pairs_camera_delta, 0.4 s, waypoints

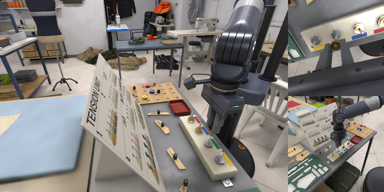R 202 88 464, 2 86 50, -17 -49 85, 20. Base. Camera 419, -2 -87 -50

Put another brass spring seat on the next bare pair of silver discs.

position x=+1 y=+25 z=+15 rotation rx=-0.1 ry=+0.0 rz=+0.0 grip=-6 | base forward=+0 left=+0 turn_left=+0.0
